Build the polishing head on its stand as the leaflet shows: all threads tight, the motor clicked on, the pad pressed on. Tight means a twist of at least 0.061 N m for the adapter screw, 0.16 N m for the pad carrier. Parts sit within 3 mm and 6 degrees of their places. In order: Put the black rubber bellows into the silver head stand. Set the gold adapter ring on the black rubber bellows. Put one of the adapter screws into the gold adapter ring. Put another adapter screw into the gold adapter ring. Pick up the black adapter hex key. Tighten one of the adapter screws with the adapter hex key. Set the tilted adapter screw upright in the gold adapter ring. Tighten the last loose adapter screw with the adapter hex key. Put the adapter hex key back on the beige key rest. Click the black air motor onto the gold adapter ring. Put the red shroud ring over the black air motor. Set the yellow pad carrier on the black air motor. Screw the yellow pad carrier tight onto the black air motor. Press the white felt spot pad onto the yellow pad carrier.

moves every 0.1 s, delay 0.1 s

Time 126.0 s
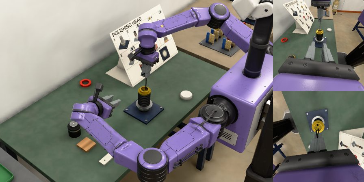C539 R515752588500600500421500562004e592695623 L483747540548538579581516443025e515725437

hold
R501501499
R501503500
R500504500
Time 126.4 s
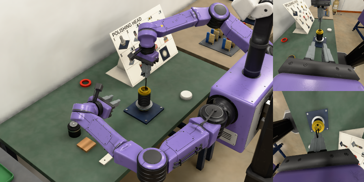C539 R515752588500600500421500562004e592694622 L483747540548538579581516443025e515725437

hold
R500503500
hold
hold
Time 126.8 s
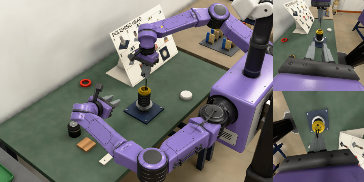C539 R515753588500600500421500561004e592695623 L483747540548538579581516443025e515725437

hold
R500501501500514500500
R500501501500530500500
R500501501500549500500
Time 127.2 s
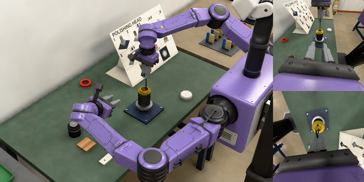C539 R515753588500600500426500567004e592695623 L483747540548538579581516443025e515725437

R500501501500561500500
R500501501500569500500
R500501501500572500500
R500501501501572500500
